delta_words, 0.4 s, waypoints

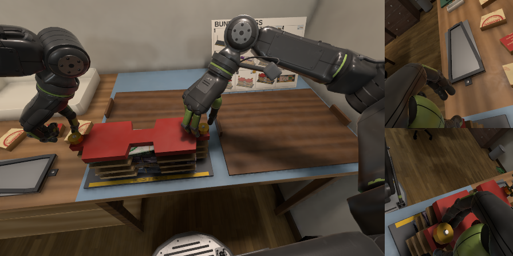R 28 333 294, -1 100 0, -77 0 -64, 40, tips 15 19 125, 24 74 126, 6 74 125, -10 40 66, -21 39 60. L -328 332 269, 0 100 1, 94 -1 35, 33, tips 16 -26 123, 23 -74 125, 6 -74 125, -10 -40 67, -22 -39 60. Base. Head -10 49. Camera 494, 0 76 65, 100 0 0

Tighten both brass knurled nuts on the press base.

R right 1 near 1 tipaway 0 close 1t500500500i500500500m500500500r500500500l500500499 L right 29 near 14 tipaway 0 open 7t500508501i500500500m500500500r500500500l500500500 B500500500
